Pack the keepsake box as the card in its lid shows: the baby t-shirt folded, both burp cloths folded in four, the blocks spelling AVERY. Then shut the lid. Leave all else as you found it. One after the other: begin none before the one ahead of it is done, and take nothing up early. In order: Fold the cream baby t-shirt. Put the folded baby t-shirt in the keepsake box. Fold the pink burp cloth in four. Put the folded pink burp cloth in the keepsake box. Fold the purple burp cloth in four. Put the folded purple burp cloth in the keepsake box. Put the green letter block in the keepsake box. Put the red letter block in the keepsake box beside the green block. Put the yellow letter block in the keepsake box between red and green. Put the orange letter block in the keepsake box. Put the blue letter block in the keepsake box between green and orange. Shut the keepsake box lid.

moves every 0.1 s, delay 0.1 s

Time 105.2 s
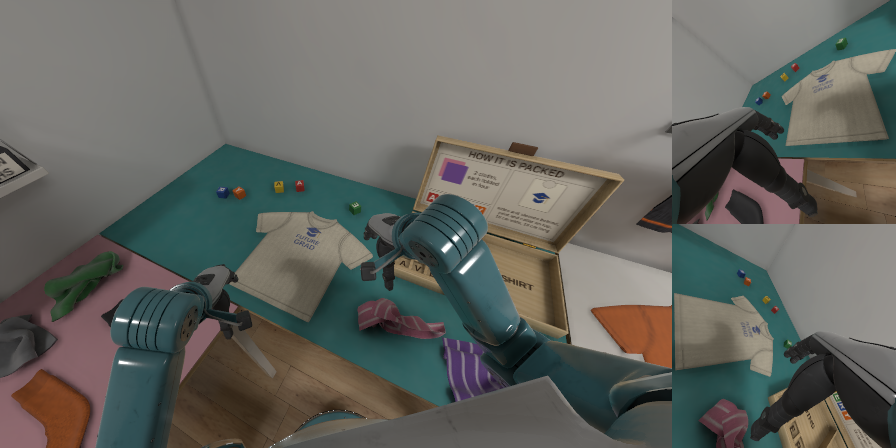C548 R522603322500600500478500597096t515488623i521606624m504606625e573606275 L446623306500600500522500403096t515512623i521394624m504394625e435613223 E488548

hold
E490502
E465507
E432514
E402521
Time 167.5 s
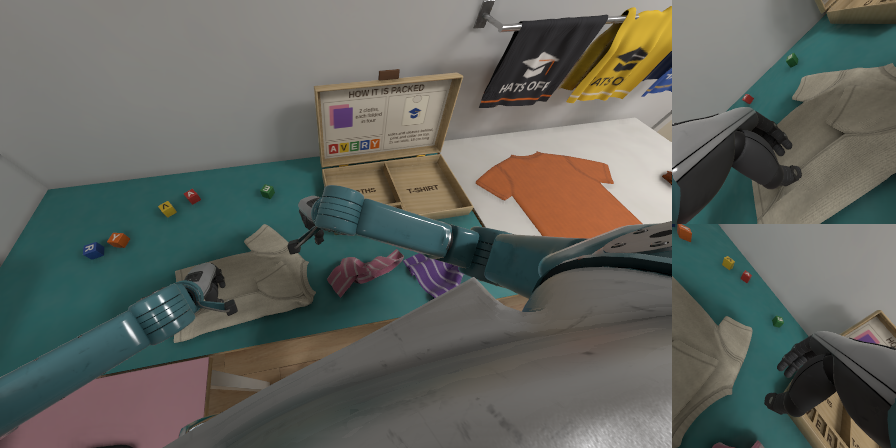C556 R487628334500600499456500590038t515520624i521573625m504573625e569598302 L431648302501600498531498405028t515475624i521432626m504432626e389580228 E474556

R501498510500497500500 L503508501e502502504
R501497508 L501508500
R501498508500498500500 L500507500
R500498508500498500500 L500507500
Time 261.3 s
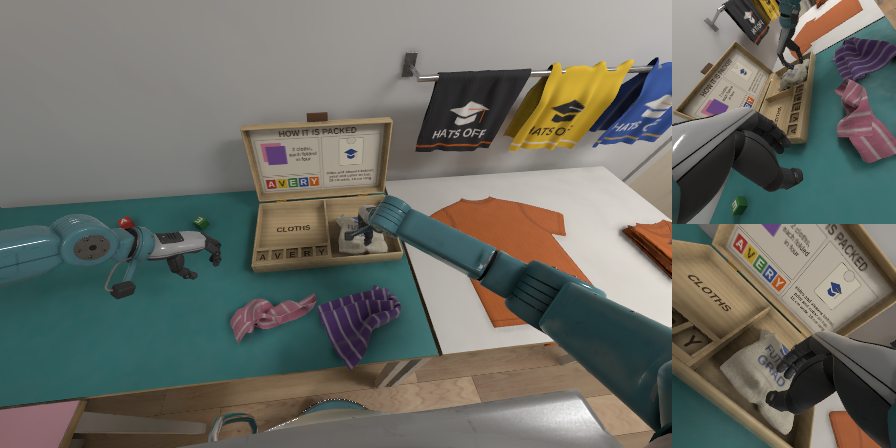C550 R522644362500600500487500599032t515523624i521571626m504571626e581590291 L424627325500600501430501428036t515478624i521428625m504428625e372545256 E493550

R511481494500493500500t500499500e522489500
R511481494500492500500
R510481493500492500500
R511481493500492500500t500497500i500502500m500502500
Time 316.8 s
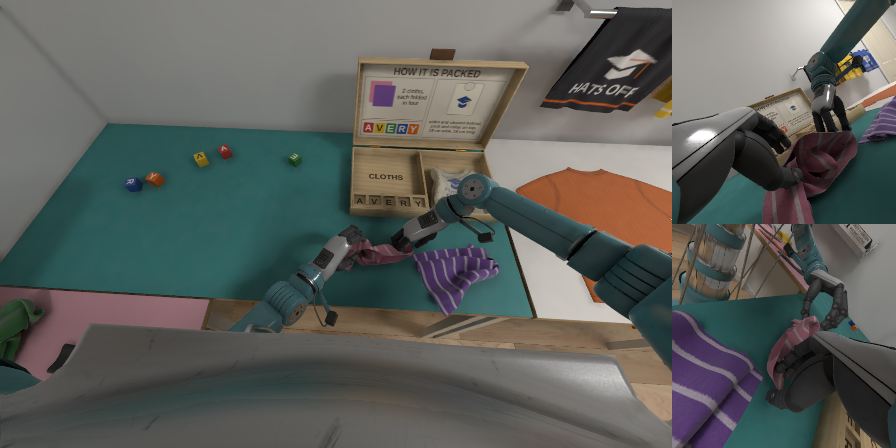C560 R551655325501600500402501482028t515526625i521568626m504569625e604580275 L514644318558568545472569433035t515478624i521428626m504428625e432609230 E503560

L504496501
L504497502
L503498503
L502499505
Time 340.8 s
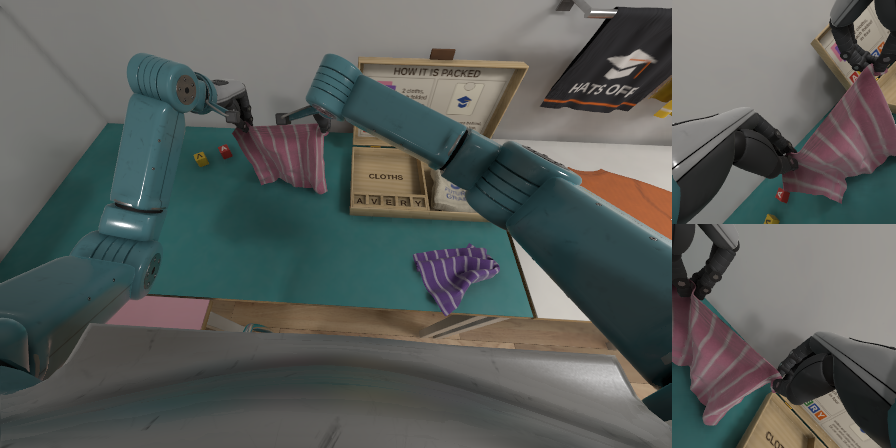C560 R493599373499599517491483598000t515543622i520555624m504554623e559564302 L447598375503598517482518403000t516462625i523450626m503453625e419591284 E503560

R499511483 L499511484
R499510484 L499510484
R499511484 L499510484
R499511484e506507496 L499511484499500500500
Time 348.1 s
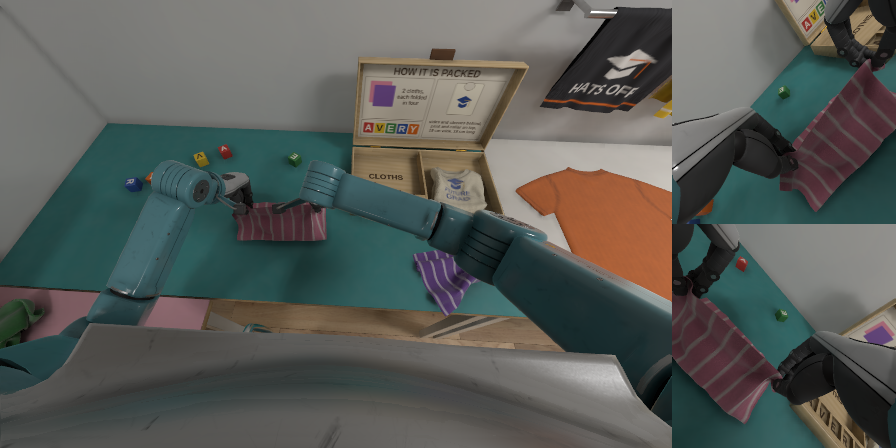C560 R489635342501600494489506599000t515543622i520555624m504554623e559583291 L443635342499600493486493401000t515462625i523450626m503453625e414603255 E503560

R500508515499500500500 L500509514499499500500
R499509514499500500500 L500509513499499500500
R499511513499500500500e491493505 L500510512499500500500
R500512512499500500500e492490507 L500511512499500501500
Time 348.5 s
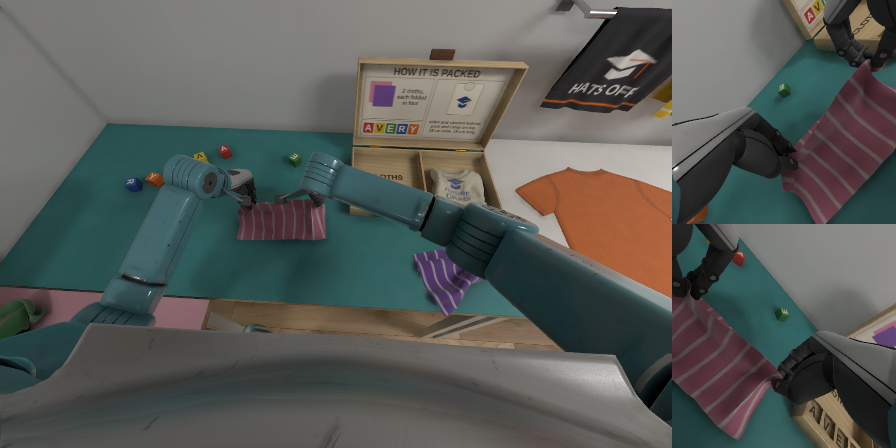C560 R488639349501600492489509599000t515543622i520555624m504554623e555581292 L443639348499600491487491401000t515462625i523450626m503453625e416603261 E503560

R500512512499499500500e492490507 L500512511498499501500
R500512510498499500500e490490506 L499512509
R500513508e489492505 L499513508499500500500
R499513508499500500500e488493503 L500513507499500500500
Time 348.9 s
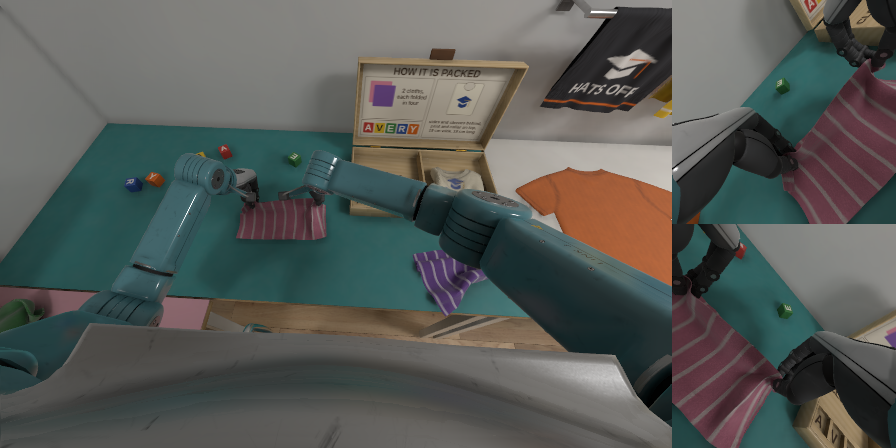C560 R488644353502599489488511599000t515543622i520555624m504554623e551577295 L442644352499599489488489401000t515462625i523450626m503453625e418602265 E503560

R500514506499500500500e487497500 L500514506499499500500
R500514505499500500500e487499497 L500514504499499500500
R500515503498500500500 L500514503499500500500
R500514502 L500513502498500500500
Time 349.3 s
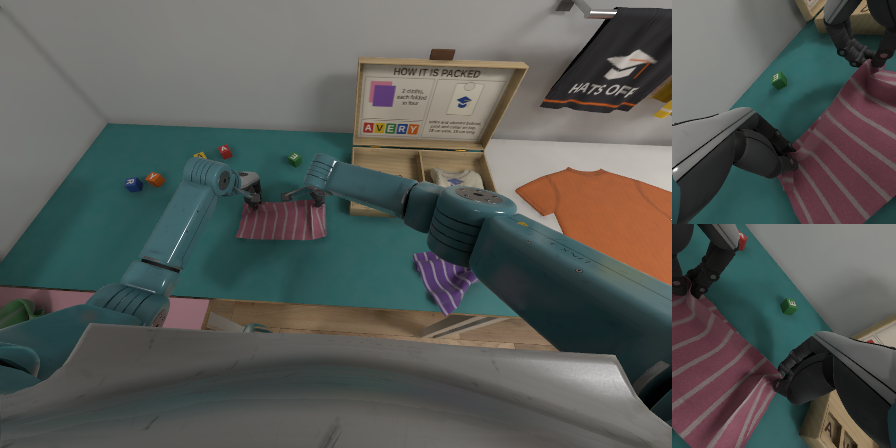C560 R488650356502599487488513598000t515543622i520555624m504554623e546575295 L442650355499599487489487402000t515462625i523450626m503453625e420601267 E503560

R500508501 L500508501
R500503500
hold
hold
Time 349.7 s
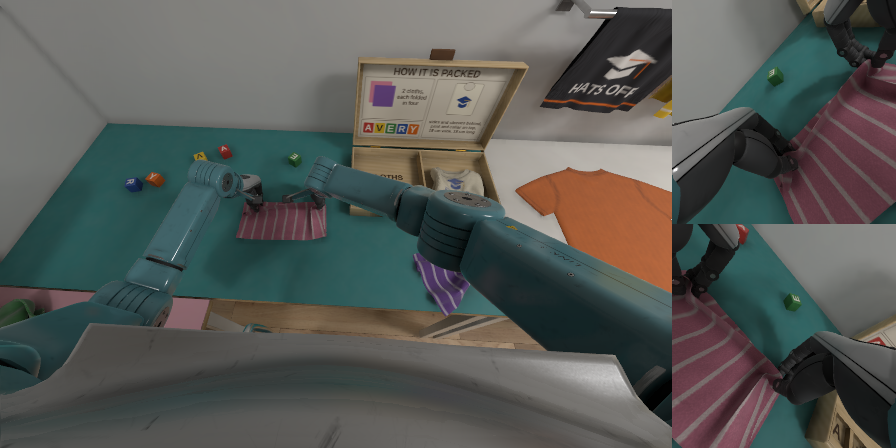C560 R488653356502599486488514598000t515543622i520555624m504554623e542575294 L442653355499599486489486402000t515462625i523450626m503453625e421601268 E503560

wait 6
R499501499501500500500 L499501500502500500500
R498501498503500500500 L498501500504500500500
R498501497505500501500 L497502500505500500500
R498501497506500501500 L498502500506500500500m501503498
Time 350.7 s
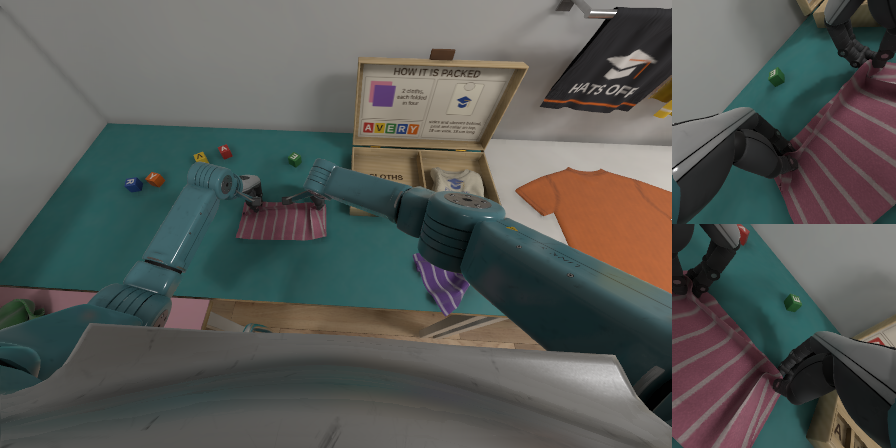C560 R488653356502599488488512599000t515543622i520555624m504554623e543576293 L442653355499599488489488401000t515462625i523450626m503453625e421602267 E503560

R499501497508500501500t501504499i500496499m500501501 L499501500509500499500t501487495i498508497m501499499
R500501498511500501500t501496501i500502500m500505501 L499501499512500499500t500492498i498502499m501497500
R500501498511501501500t500485502i501511501m500512502 L500500499511500499500t500503500i499492500m500489501
R500501498508502501500t500483503i501512501m500512502 L500500499508500499500t500510499i499485499m500484500
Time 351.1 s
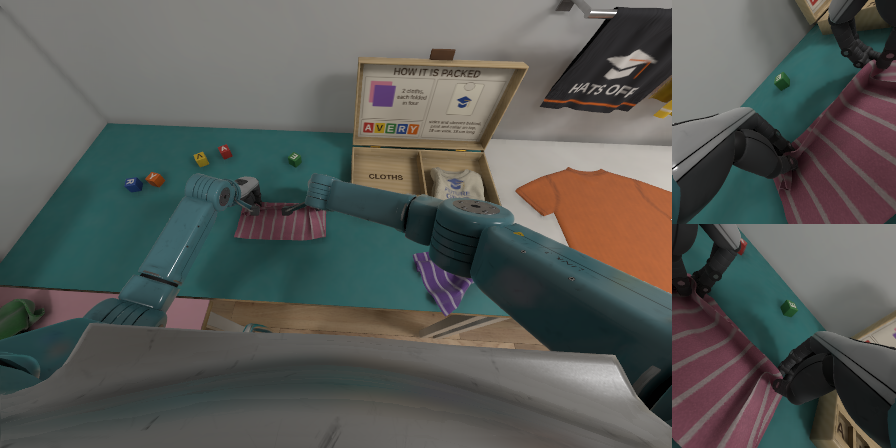C560 R487654355500600501487499599000t515542622i521555624m504555624e548579292 L441654355500600501489501401000t515462625i522449626m504451625e420604261 E503560

R500500499507502501500t500487502m500508501 L500500500507500499500t500515499i499479499m500481499
R500501500506502501500 L500501501507500499500t500511500i500487500m500489500
R500501502504502500500t500499500i500501500 L500501503t500505500i500496500
R501500505 L500501506m500501501
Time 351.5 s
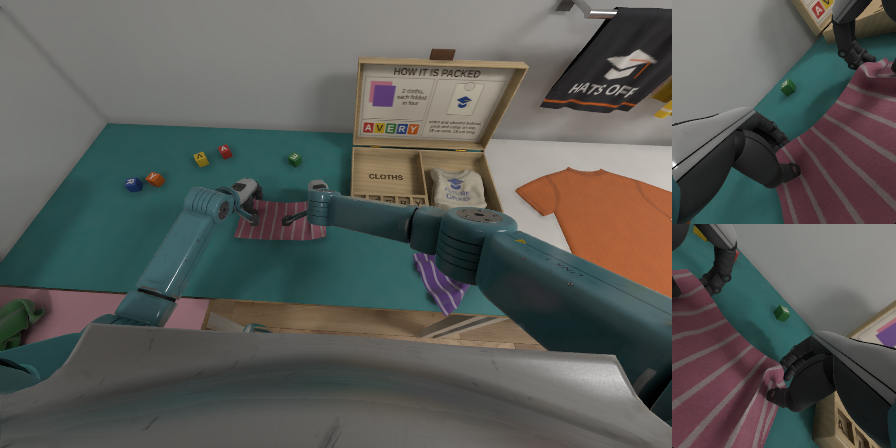C560 R487654355499599512490488599025t515527625i522567625m504566625e549582291 L441654356501599513489513401027t515473624i521431625m504432624e420605256 E503560

R501500507500501500500 L500501508t500499500
R502500508500501500500 L500501508i500501500
R502500508500502500500 L500500507t500499500
R502500508 L499500507t500494499i500503499m500502499
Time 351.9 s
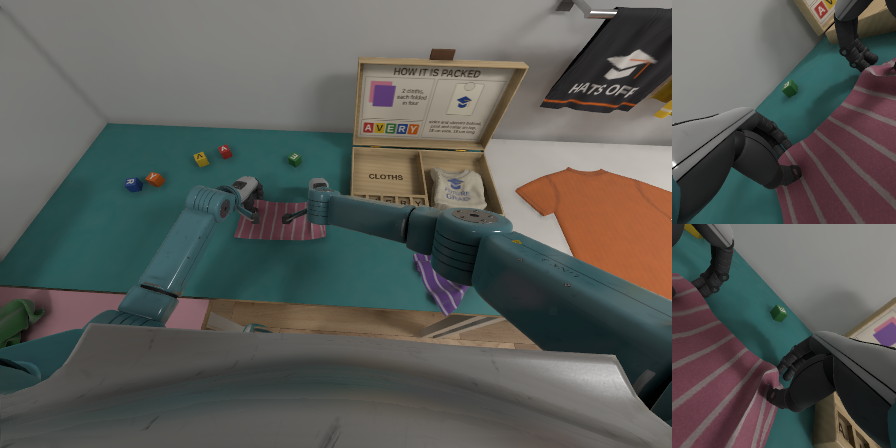C560 R488654358499599513492487599025t515527625i521567625m504567625e548581291 L441654359501599514489514402026t515474624i521433625m504433625e420605258 E503560

R501500507500501500500 L499500508t500499500i500501500m500501500
R501501507500501500500 L500500508t500501500m500499500
R501501507500502500500 L500500507i500499501m500499501
R501500507 L499501507m500499500
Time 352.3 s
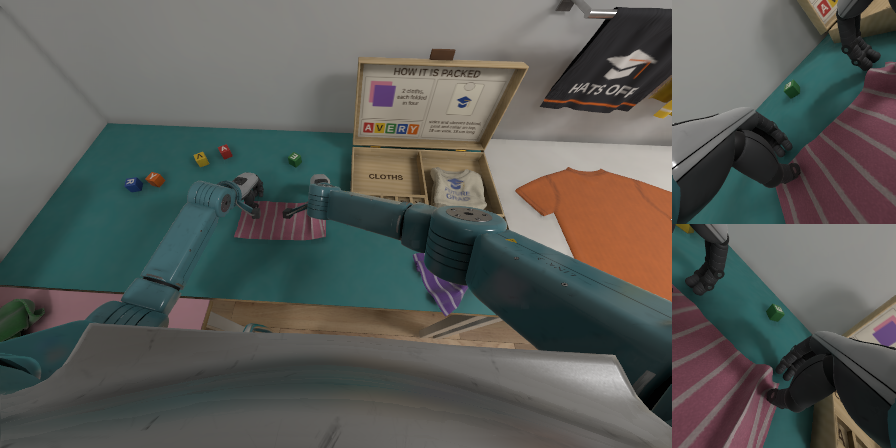C560 R489654361500599513494487599025t515527625i521567625m504567625e545580291 L441654362501599514489514402023t515471624i521434625m504434625e421604262 E503560

R502499507 L499499507
R502499507 L500499507
R501499507 L500499507
R502498506 L499498507
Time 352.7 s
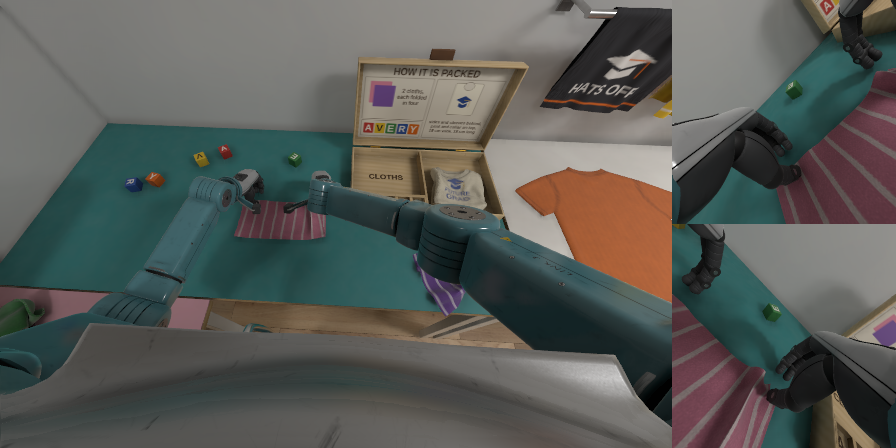C560 R489654364500599513496487599025t515527625i521567625m504567625e542579291 L441654365501599514489514402026t515473624i521433626m504433625e421603264 E503560

R503493503500499500500 L497494504500501500500
R503488499499498500500 L495490500499502500500
R504485497498497500500 L494488498498502500500
R504485496498497500500e521494509 L494488498498502500500
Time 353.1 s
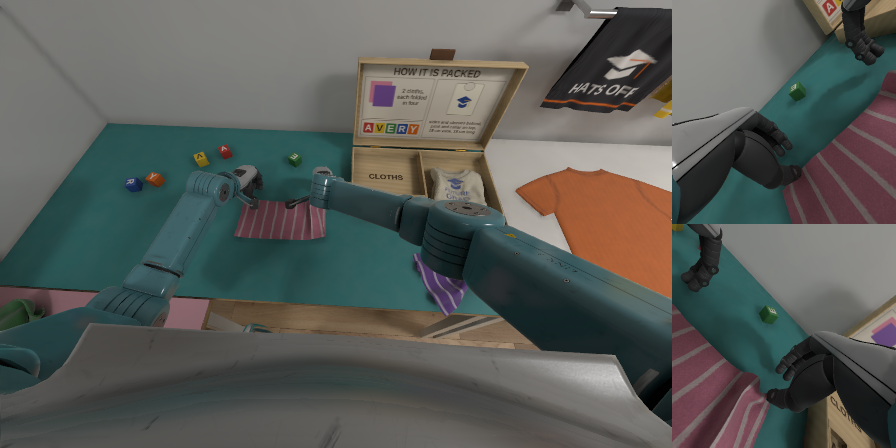C560 R490651365500599513494487599025t515527625i521567625m504567625e545578292 L439652367501599513487513402026t515473624i521433626m504433625e420602266 E503560

R504486496498497500500 L493488499498503501500
R504486496498497500500 L494489499
R503486496498497500500 L494488499499502500500
R504485495498497500500 L493489497498503500500
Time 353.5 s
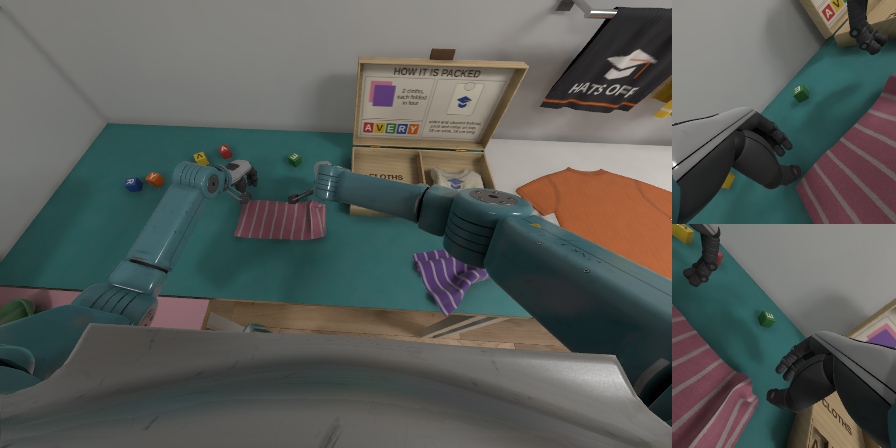C560 R492645364499600510490490599025t515527625i521567625m504567625e553576295 L437647366501599511484511402026t515473624i521433626m504433625e416600267 E503560

R509487489498495499500 L489487492497506500500
R514488482497492499500 L486486486497508501500
R516489478497491499500 L485486483497509501500
R516488478497491499500 L485486482497510501500
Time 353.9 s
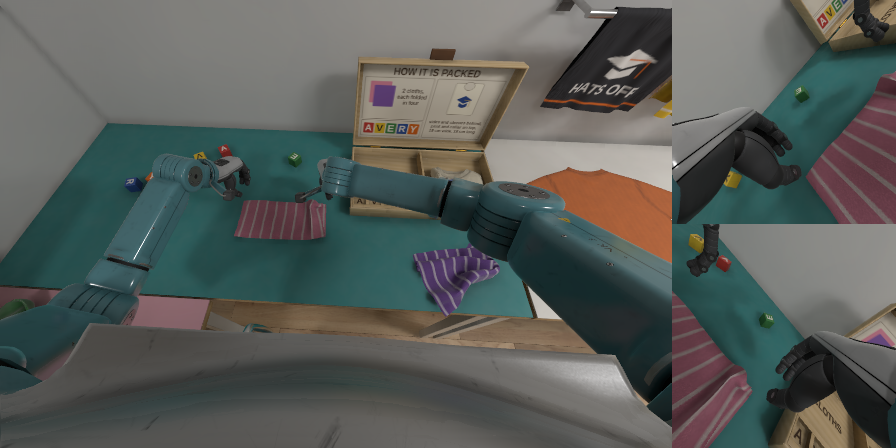C560 R496639359499600507482493598025t515527625i521567625m504567625e563575297 L432641362501600507476507403026t515473624i521433626m504433625e409598266 E503560

R516489478497491499500e532491500 L485486482497510501500
R516489479497492500500 L485486482497510501500
R516489479496492500500 L485486483497510500500
R515490479496492499500 L486486484497509500500
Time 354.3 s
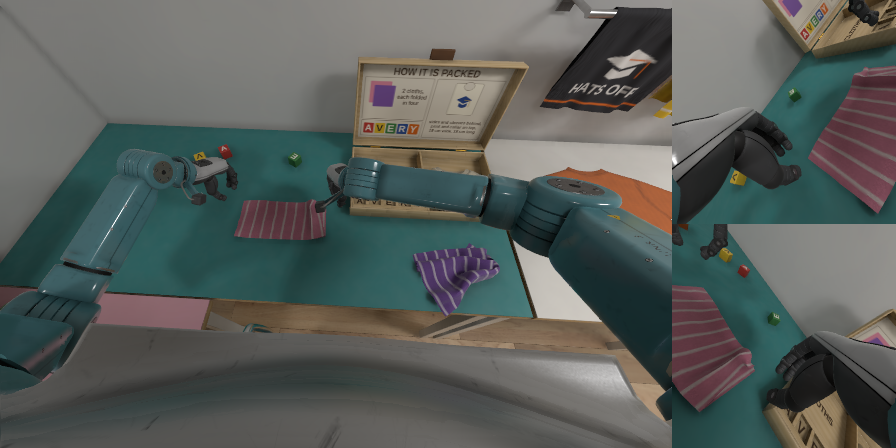C560 R503634349500600503469497595025t515527625i521567625m504567625e577572297 L426635354500600503462503408026t515473624i521433626m504433625e399593262 E503560

R509493487498495499500 L491491490498506500500
R503498496
hold
hold
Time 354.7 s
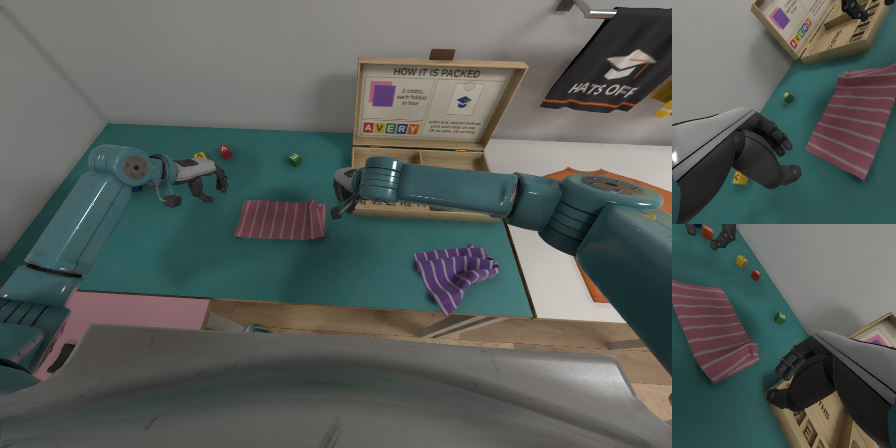C560 R507631343500600500462500593025t515527625i521567625m504567625e584570296 L422631350500600501453501412026t515473624i521433626m504433625e394590260 E503560

R505498498t500498500i500502500m500503500 L509503501500505501500t500498500i500504500m500503500
R510497495500501500500t500497500i500503500 L519505502500511501500t500496500i500506500m500505500
R512497495m500503500 L524506502501514501500t500496500
R511497495500501500500 L524506502501514501500t500496500m500504500
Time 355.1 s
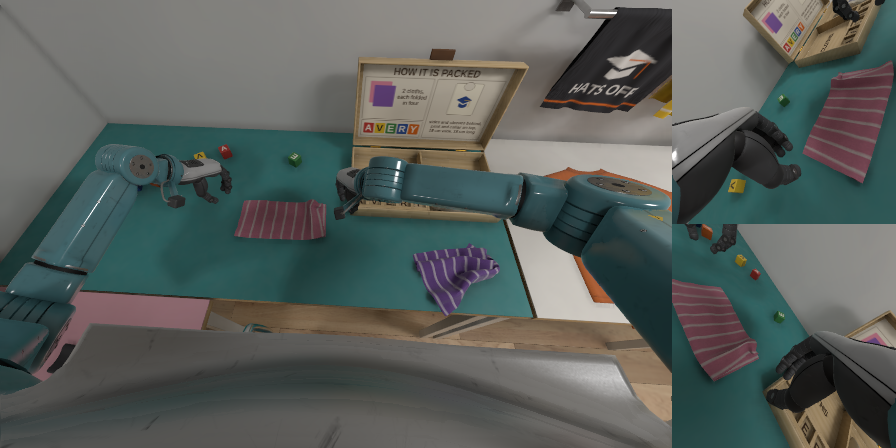C560 R509630342500600500463500593028t515525625i521569625m504569625e586569295 L426632350499600500447500415022t515472624i521436626m504435625e395590262 E503560

R511496495500502500500 L523505502501514501500t500497500
R511496495 L523505502500514500500t500497499i500503499
R511497495500501500500 L523506502500514500500t500499500i500500499
R512497495500501500500 L523506502501514501500t500498499i500502499m500501499
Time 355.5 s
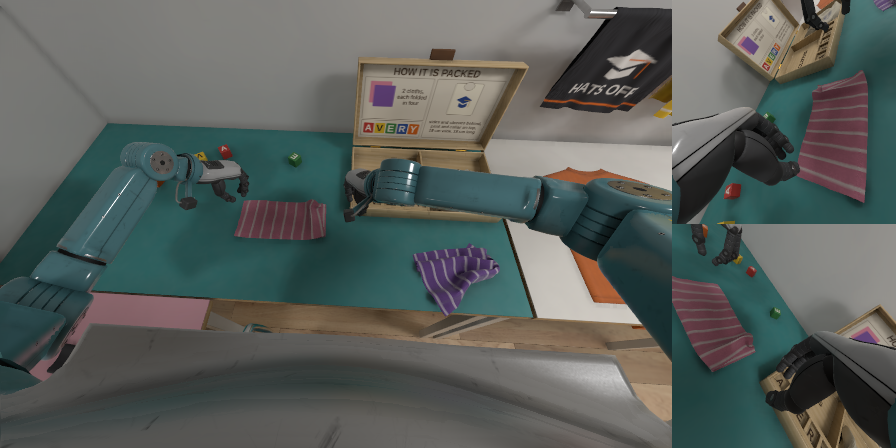C560 R514629340500600500464500593031t515524625i522570625m504570625e591569293 L436635351498600502430500428014t515468624i521440625m504439625e399591267 E503560

R511497495500501500500e511495497 L523506502501514501500t501493498i500505499m500503499
R511497495499502500500 L523506502500513500500t501487496i499509497m500505498
R510497496 L523506502500513500500t501488496
R510497496500501500500 L523507502501512500500t499505502i500494501m500498501
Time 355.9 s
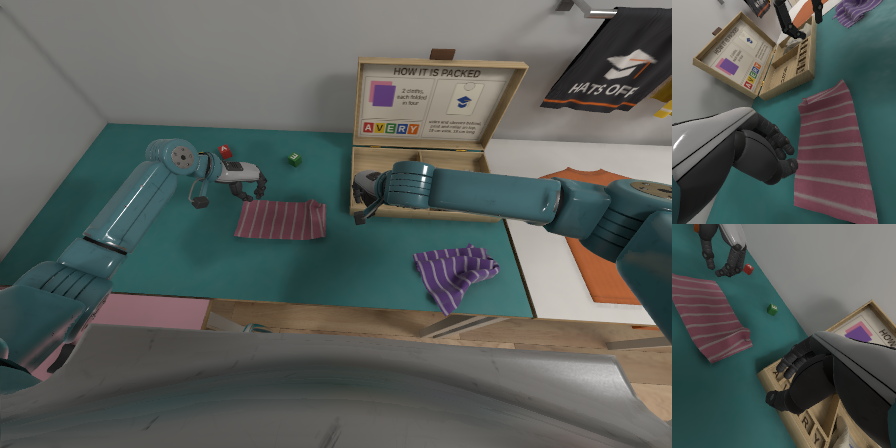C560 R518627338500600500466500594031t515524625i522570625m504570625e596567292 L446637352498600503417500444004t516462622i521445624m504442624e404591272 E503560

R510497496 L523508502502511500500i501492503
R509498496500501500500 L523508502501511499500
R508498496 L523508502501512499500
R509498496500501500500 L523507502501512500500
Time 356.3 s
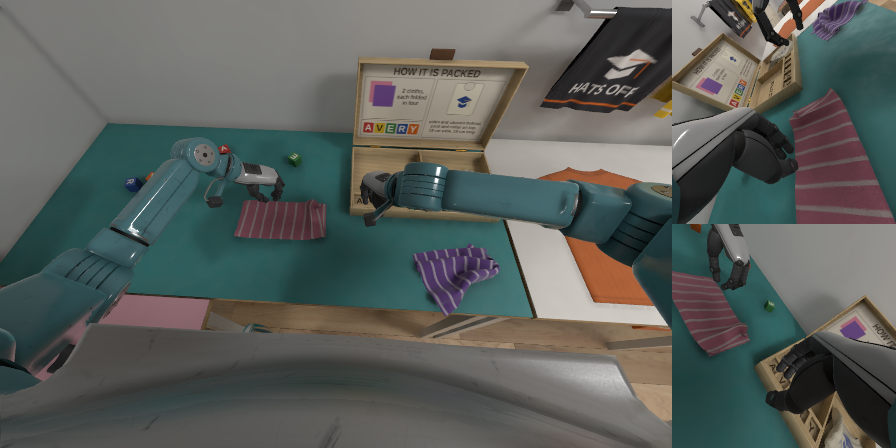C560 R523626336500600500468500595031t515524625i522570625m504570625e600567290 L456641353499600505408501460011t515465624i521440625m504440625e410591277 E503560

R509498496 L524508502501511500500
R509498496500501500500 L523508502501511500500
R508498496 L521508501501512499500
R508498497500501500500 L518508501501511499500
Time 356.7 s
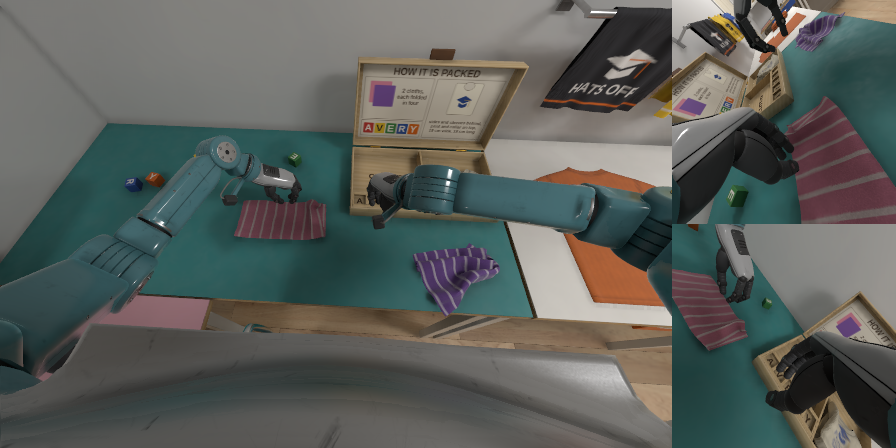C560 R526625335500600500469500595031t515524625i522570625m504570625e603566287 L466644354500600506403501476012t515466624i521439626m504440625e417591283 E503560

R507498497 L513508501501507500500
R506498497 L508509501
R505498498 L505509500
R504498498 L503509500
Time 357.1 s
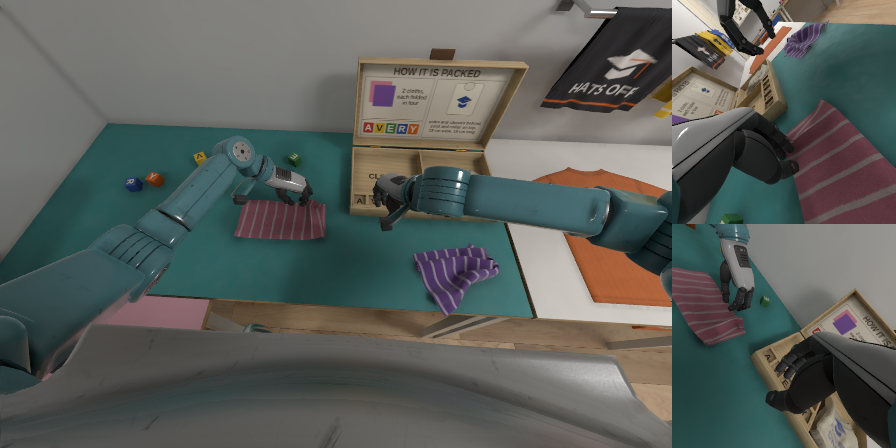C560 R530624333500600500470500595031t515524625i522570625m504570625e606565285 L472648355501600507401502487012t515466624i521439626m504440625e423590286 E503560

R503498498 L502509500
R503498498 L502509500
hold
L500502500
